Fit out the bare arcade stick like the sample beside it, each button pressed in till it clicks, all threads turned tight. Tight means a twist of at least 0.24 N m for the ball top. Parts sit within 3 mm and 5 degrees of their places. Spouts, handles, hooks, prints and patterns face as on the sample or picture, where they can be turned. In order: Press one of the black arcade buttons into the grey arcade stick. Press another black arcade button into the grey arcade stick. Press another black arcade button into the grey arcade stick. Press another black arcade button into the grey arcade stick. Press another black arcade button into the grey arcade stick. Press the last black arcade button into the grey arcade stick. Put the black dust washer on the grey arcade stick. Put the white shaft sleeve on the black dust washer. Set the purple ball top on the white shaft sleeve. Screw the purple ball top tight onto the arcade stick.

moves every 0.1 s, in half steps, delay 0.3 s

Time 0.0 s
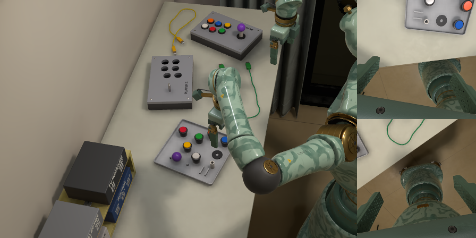C548 R556778566500600500558500581110e611729613 L505789491500600501557499582110e524748422

hold
B501499503
B502498510
R500500500 L500500500 B504495521
B506493532
B507491541
B509489550
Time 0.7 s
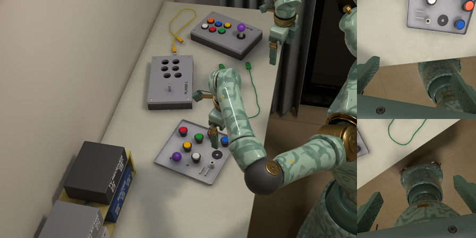C548 R554778565500600500555500583110e607729613 L506789489500600501555499584110e526748420

B511487558
B512486564
B513485569
B514484574
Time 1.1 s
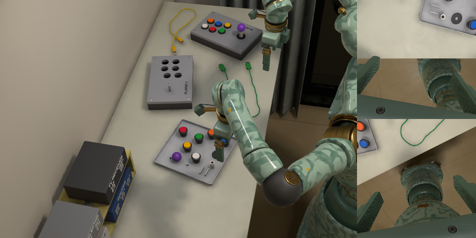C548 R545778558500600500542500591110e590729614 L508789475500600501542499591110e539748410

R502498500 L502498500 B515483577
B515483578
B515483578
B515484576
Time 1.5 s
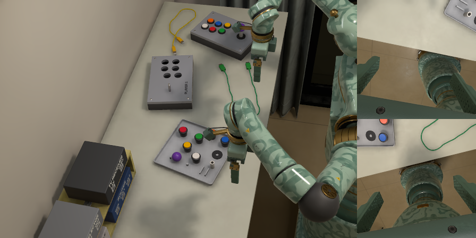C548 R533778545500600500521500598110e565729610 L516789456499600501520499598110e560748400

B515484573
B513485569
B512486563
B511488556
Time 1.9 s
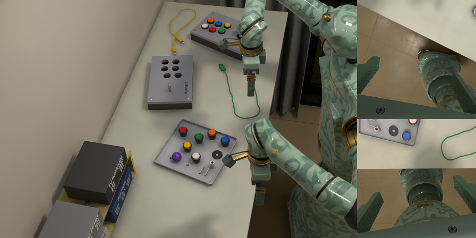C548 R524778529500600500498500600110e540729600 L528789439499600501497499600110e584748394

B509490548
B507492539
B505493529
B503495519
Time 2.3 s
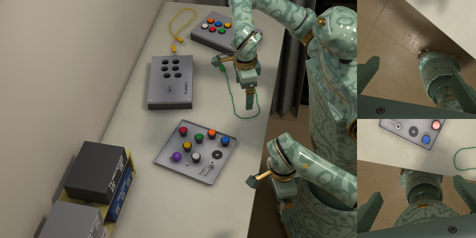C548 R519778516501600500480500598110e523729588 L540789428499600501480499598110e603748394

B502498509
hold
hold
hold
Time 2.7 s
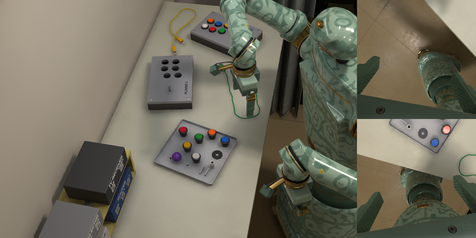C548 R519778512501600500474500597110e518729584 L544789425499600500473499596110e609748395

hold
R487512504500508500500
R473528508500518500500
R460542513500526500500
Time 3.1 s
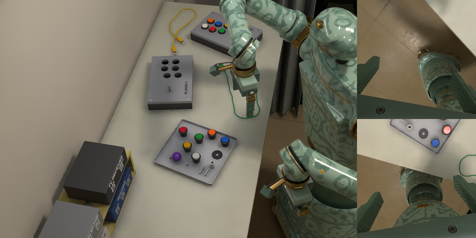C548 R519778512500600500474500597110e518729584 L544789425499600500473499596110e609748395

R452550513500532500460
R447552515500534500460
R447552515500534500460
R447552515500534502470
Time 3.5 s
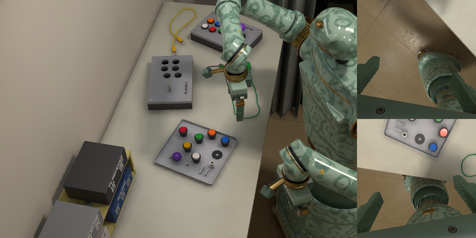C548 R510787514501600500493500600098e514734586 L544789425499600500473499596110e609748395

R447552515500534502500
R450552513498534500500
R448552513498534500500
R447552515500534502500
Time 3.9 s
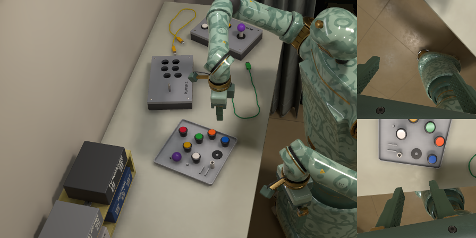C548 R498799517501600500519500598040e510742588 L544789425499600500473499596110e609748395

R447552515500534502500
R449552515500534500500
R447552515500534500500
R448560513500534502500
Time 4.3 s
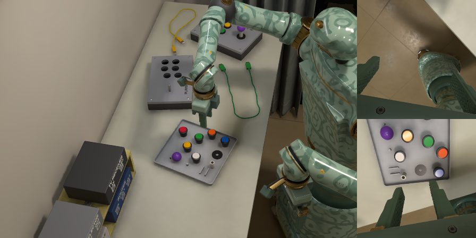C548 R487811520501600500544500590040e507749590 L544789425499600500473499596110e609748395

R450568511500532502500
R460574511500526500500
R471578508500520500500
R483564506500512502500
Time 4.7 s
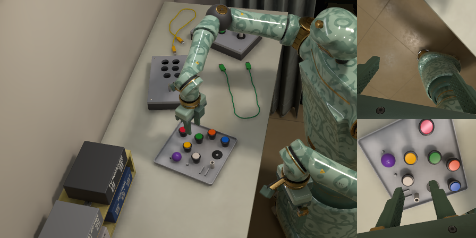C548 R475825524501600500566500575040e504758589 L544789425499600500473499596110e609748395

R494542501
R500520500
hold
hold
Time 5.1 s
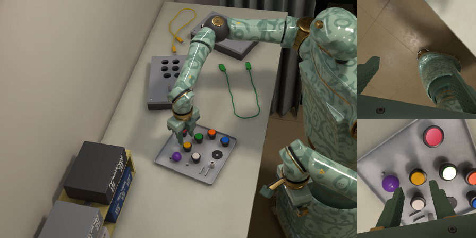C548 R471839525501600500573499568040e503767587 L544789425499600500473499596110e609748395

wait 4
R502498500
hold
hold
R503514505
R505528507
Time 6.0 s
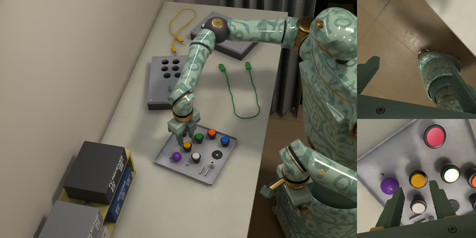C548 R471840525500600500573500569040e503767587 L544789425499600500473499596110e609748395

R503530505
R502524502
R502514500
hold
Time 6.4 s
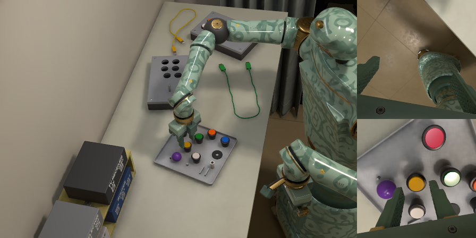C548 R471845526500600500573500569040e503770588 L544789425499600500473499596110e609748395

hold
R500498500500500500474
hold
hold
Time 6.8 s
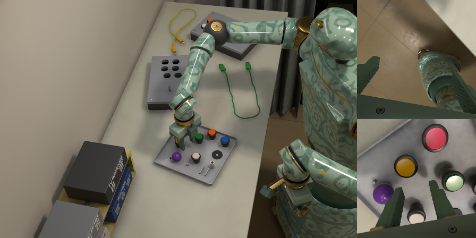C548 R472846526500600500573500569040e503771588 L544789425499600500473499596110e609748395

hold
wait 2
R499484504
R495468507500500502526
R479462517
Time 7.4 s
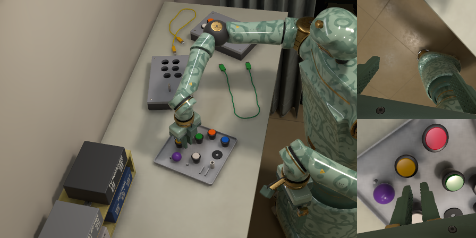C548 R471846526500600500573500569014e503771588 L544789425499600500473499596110e609748395

R464466525
R466486524
R480504515
R491508509
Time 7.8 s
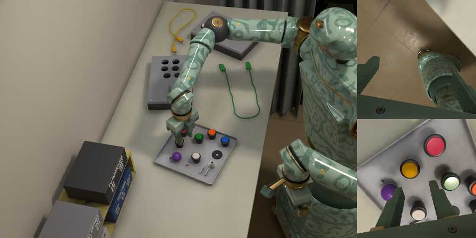C548 R468840528500600500573500569040e503768589 L544789425499600500473499596110e609748395

hold
hold
hold
R502514500
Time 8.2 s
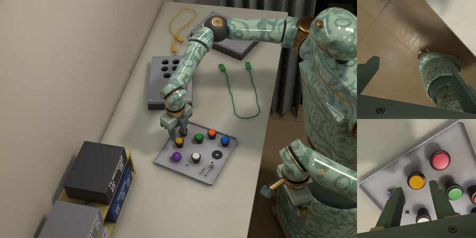C548 R464840531500600500573500569040e503768590 L544789425499600500473499596110e609748395

R502526500
R502528500
R502522500
R500512500
R500504500
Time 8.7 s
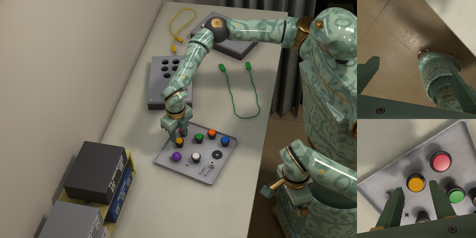C548 R464844531500600500573500569040e503770590 L544789425499600500473499596110e609748395

hold
R502498500500498500474
hold
hold
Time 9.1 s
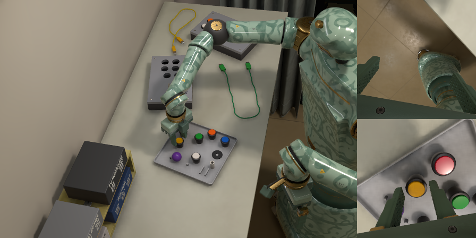C548 R464847531500600500573500569040e503771589 L544789425499600500473499596110e609748395

hold
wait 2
R500478500
R501454504
R501434520
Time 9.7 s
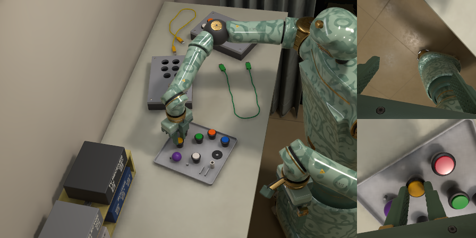C548 R464846531500600500572500569024e503771589 L544789425499600500473499596110e609748395

R500426542
R500442571
R501464593
R498476603
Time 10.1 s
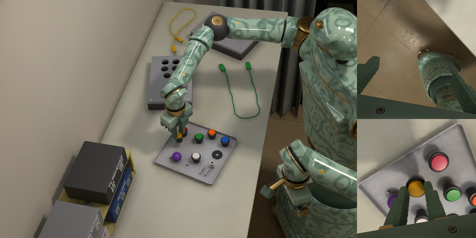C548 R464836534499600500572501569024e504764595 L544789425499600501473499596110e609748395

R497478605
R499476605
R499476605
R499478605
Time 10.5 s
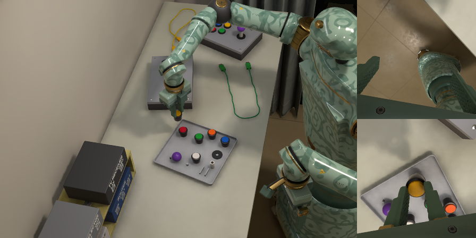C548 R464828554499600500572501569024e509760612 L544789425499600501473499596110e609748395

R497476605
R497476605
R498476603
R497482605
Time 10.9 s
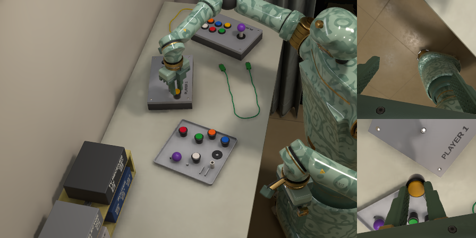C548 R464823577500600499572501569024e518758628 L544789425499600501473499596110e609748395

R498490603
R498520589
R496550568
R499556538
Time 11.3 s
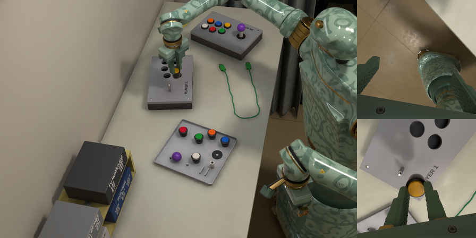C548 R463818600500600499572500569024e526759638 L544789425499600501473499596110e609748395

R500544512
R500522502
R500506500
hold
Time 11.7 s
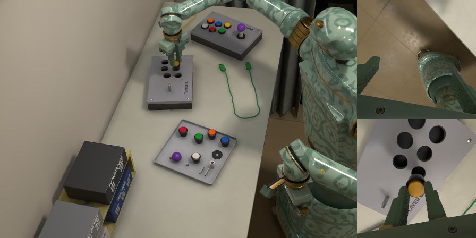C548 R463827612501600500572500569024e528763641 L544789425499600500473499596110e609748395

hold
R504512501
R506526501
R506528501
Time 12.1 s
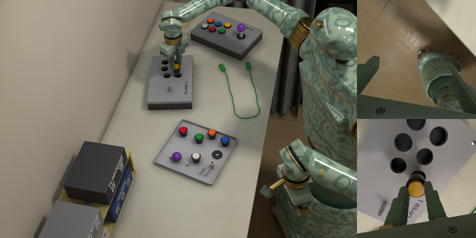C548 R463830613500600500572500569024e528764641 L544789425499600500473499596110e609748395

R502524498
R502524498
R500524500
R500522500
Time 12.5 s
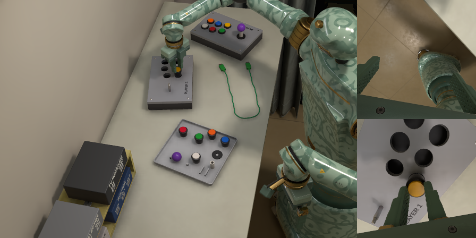C548 R464836613500600500572500569024e528767642 L544789425499600500473499596110e609748395

R500520500
R500518500
R500520500
R500522500
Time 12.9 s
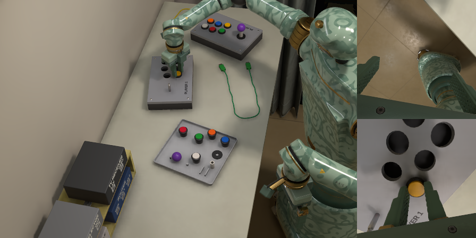C548 R464840613500600500572499569024e527768641 L544789425499600500473499596110e609748395

hold
R500522500498500500500
hold
R500520500
R500512500
R500502500498500500510
R500500500498500500509
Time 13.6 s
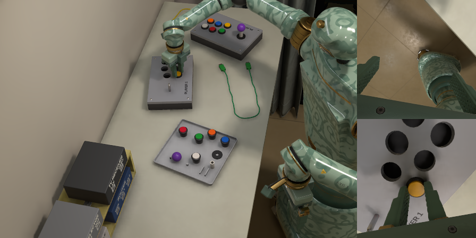C548 R464840613500600501572500569024e527768641 L545789425499600501473499596110e609748395

hold
hold
R502494500
R502478498
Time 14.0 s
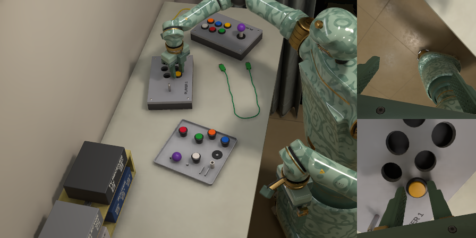C548 R463841613501600500572499569033e527768641 L544789425499600500473499596110e609748395

R505460493
R519460466e504478501
R535472436
R544488417
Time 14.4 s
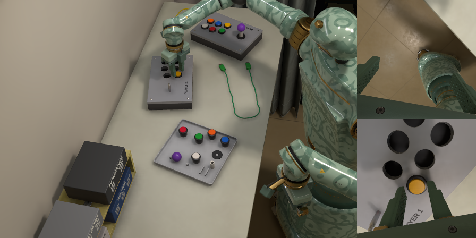C548 R464836612500600500572500569033e528767642 L544789425499600500473499596110e609748395

R547500412500500500507
R549506408
R549508408
R549506408
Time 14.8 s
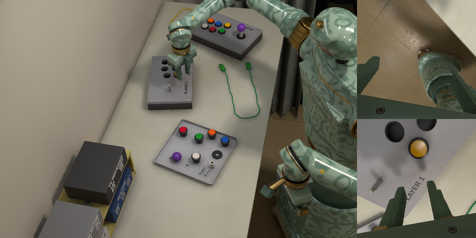C548 R472833595500600500572500569035e527764641 L544789425499600500473499596110e609748395

R549506408
R550506406e466490457
R550508406
R549506408
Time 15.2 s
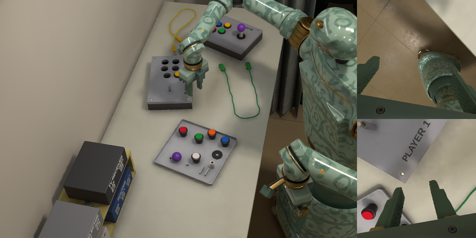C548 R481834578499600500572500569040e523764636 L544789425499600500473499596110e609748395

R547506408
R549506408
R549506408
R547508410
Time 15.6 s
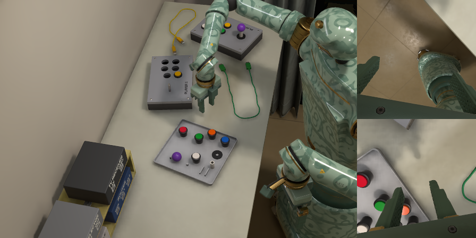C548 R493836554499600500572500569040e513762621 L544789425499600500473499596110e609748395

R542510417500500498500
R531516440
R519520464498500500500
R508512485
